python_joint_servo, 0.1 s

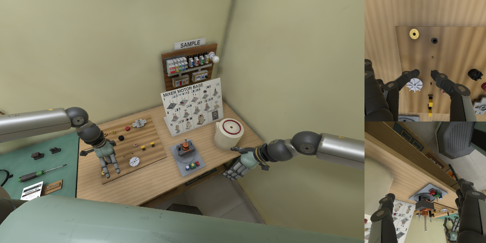R joints 92 70 -123 126 -38 -4 -29, 399 -206 948, 11 46 -88, -97 25 0, 126, tips 0 -75 145, 23 74 147, 0 74 147, -23 74 146. L joints 93 77 -122 115 -64 -10 -27, 369 413 909, -3 -1 -100, 88 47 -3, 23, tips 0 21 144, 23 -103 129, 0 -20 146, -23 -96 135. Torso joints 848. Base. Head 7 51. Camera 129 10 1569, 62 7 -78, 11 -99 0
right.servo_j([1.600, 1.221, -2.147, 2.191, -0.657, -0.072, -0.505])
right.gripper.move(0.126)
right.move_thumb(0.000, -0.075, 0.145)
right.move_index(0.023, 0.074, 0.147)
right.move_middle(0.000, 0.074, 0.147)
right.move_ring(-0.023, 0.074, 0.146)
left.servo_j([1.621, 1.337, -2.134, 2.010, -1.109, -0.178, -0.463])
left.gripper.move(0.023)
left.move_thumb(0.000, 0.021, 0.144)
left.move_index(0.023, -0.103, 0.129)
left.move_middle(0.000, -0.020, 0.146)
left.move_ring(-0.023, -0.096, 0.135)
torso.move(0.848)
base.move(0.000, 0.000, 0.000)
head.move(0.115, 0.890)

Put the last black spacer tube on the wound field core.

right.servo_j([1.600, 1.220, -2.147, 2.190, -0.657, -0.071, -0.505])
right.move_thumb(0.000, -0.076, 0.145)
right.move_middle(0.000, 0.074, 0.146)
left.servo_j([1.608, 1.410, -2.135, 1.957, -1.093, -0.169, -0.585])
left.move_index(0.023, -0.102, 0.129)
left.move_middle(0.000, -0.019, 0.146)
left.move_ring(-0.023, -0.100, 0.132)
